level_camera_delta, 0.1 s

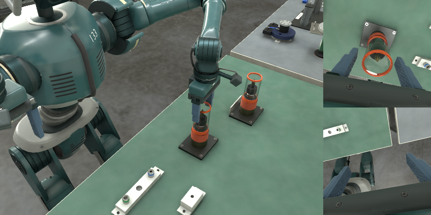R -276 424 380, 0 100 0, -60 0 -80, 110. L 122 616 711, 1 100 0, -55 1 -84, 74. Base. Camera 767, 0 65 76, 100 0 0

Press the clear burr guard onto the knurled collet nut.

R500500500 L500498500500500500500 B500500500
